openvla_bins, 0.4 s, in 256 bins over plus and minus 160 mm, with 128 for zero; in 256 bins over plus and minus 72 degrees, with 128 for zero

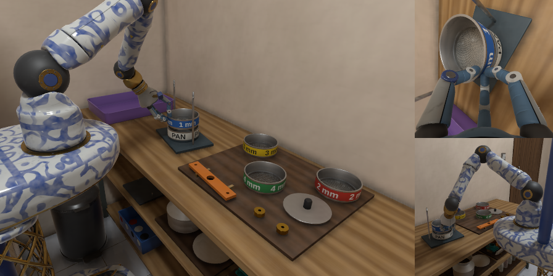R -173 -86 1184, 53 66 53, -79 62 2, 5, tips 0 -16 147, 8 5 145, -4 5 145. Base. Camera 553, 3 -90 -43

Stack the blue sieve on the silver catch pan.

128 138 132 128 128 128 0 128 128 128 128 128 128 128 128 128 128 128 128
